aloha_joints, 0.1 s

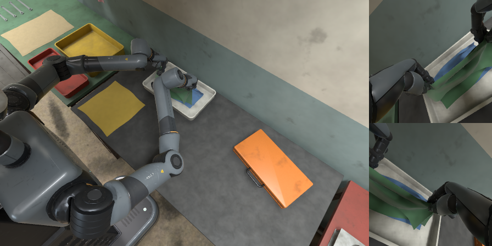R joints 53 14 -46 74 17 -76 53, 698 5 119, 2 -1 -100, 100 1 2, 0, tips 14 54 121, 25 63 126, 6 70 122, -14 43 56. L joints 53 48 -53 88 47 -69 50, 690 190 119, -11 -1 -99, -99 -1 11, 0, tips 9 -53 120, 24 -52 125, 6 -71 122, -14 -43 56. Torso joints 659. Base. Camera 194 -430 977, 36 32 -88, 67 -74 0
[0.917, 0.838, -0.928, 1.537, 0.817, -1.201, 0.869, 0.00, 0.009, -0.053, 0.120, 0.024, -0.052, 0.125, 0.006, -0.071, 0.122, -0.014, -0.043, 0.056, 0.917, 0.245, -0.798, 1.286, 0.301, -1.322, 0.924, 0.00, 0.014, 0.054, 0.121, 0.025, 0.063, 0.126, 0.006, 0.070, 0.122, -0.014, 0.043, 0.056, 0.659, 0.000, 0.000, 0.000]

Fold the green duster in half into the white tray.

[0.908, 0.860, -0.916, 1.584, 0.844, -1.238, 0.875, 0.00, 0.021, -0.076, 0.107, 0.022, -0.030, 0.115, 0.006, -0.070, 0.121, -0.013, -0.043, 0.057, 0.898, 0.265, -0.804, 1.350, 0.305, -1.366, 0.936, 0.00, 0.021, 0.077, 0.109, 0.023, 0.042, 0.118, 0.006, 0.065, 0.121, -0.013, 0.043, 0.056, 0.658, 0.000, 0.000, 0.000]
